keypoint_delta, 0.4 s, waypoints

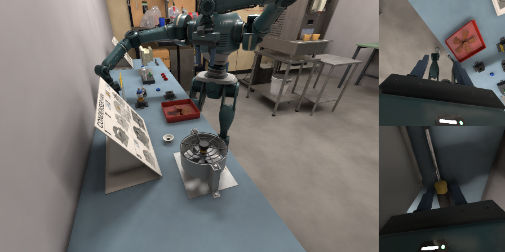R -474 490 1014, 11 99 12, -90 15 -40, 42. L 70 198 814, 1 100 0, -84 0 55, 62. Base. Camera 508, 0 56 83, 100 0 0

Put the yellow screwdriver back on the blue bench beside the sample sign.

R499360498504498503495500500 L499500500 B500500500
